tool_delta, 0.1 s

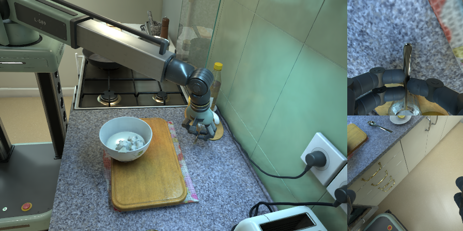R -594 250 341, 57 78 -25, -52 10 -85, 126, tips 0 -75 146, 12 74 147, -12 74 147. L 160 561 631, 18 97 16, -91 10 41, 1, tips 0 11 129, 12 -8 130, -12 -7 131. Camera 600, 8 61 79, 99 -12 0

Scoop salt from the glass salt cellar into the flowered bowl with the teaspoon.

R500500500 L499503501499477508499t500498499i500501499m500501500
